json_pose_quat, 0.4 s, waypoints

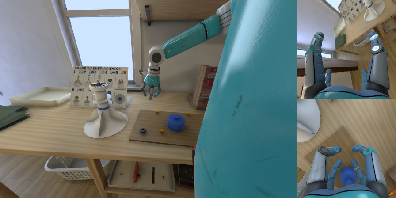R 405 -516 145, 21 -11 -97, -80 -58 -11, 39, tips 0 -26 123, 26 0 123, 0 27 123, -26 0 123. L 382 254 457, 70 -53 -48, -66 -73 -15, 126, tips 0 73 123, 73 0 123, 0 -73 123, -73 0 123. Base. Head -57 26. Camera 126 -77 370, 50 -75 -43, -83 -55 0
{"right": {"position": [0.405, -0.516, 0.145], "rotation": [0.001, -0.882, 0.456, -0.117], "gripper": 0.039, "thumb": [0.000, -0.026, 0.123], "index": [0.026, 0.000, 0.123], "middle": [0.000, 0.027, 0.123], "ring": [-0.026, 0.000, 0.123]}, "left": {"position": [0.382, 0.254, 0.457], "rotation": [0.119, 0.789, -0.344, 0.494], "gripper": 0.126, "thumb": [0.000, 0.073, 0.123], "index": [0.073, 0.000, 0.123], "middle": [0.000, -0.073, 0.123], "ring": [-0.073, 0.000, 0.123]}, "base": [0.000, 0.000, 0.000], "head": [-0.987, 0.449]}

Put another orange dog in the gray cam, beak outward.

{"right": {"position": [0.367, -0.550, 0.066], "rotation": [-0.006, -0.851, 0.526, 0.003], "thumb": [0.000, -0.025, 0.123], "ring": [-0.027, 0.000, 0.124]}}
